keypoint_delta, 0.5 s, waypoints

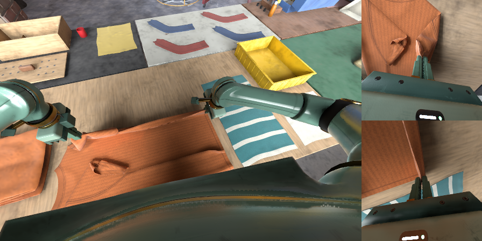R 120 522 351, -11 94 32, -29 -34 90, 6. L -369 451 194, -1 100 2, -26 -2 96, 3. Base. Camera 1391, 0 87 49, 100 0 0

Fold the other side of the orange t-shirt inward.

R514511458490491528489480533 L522516431498500493505500506 B500500500
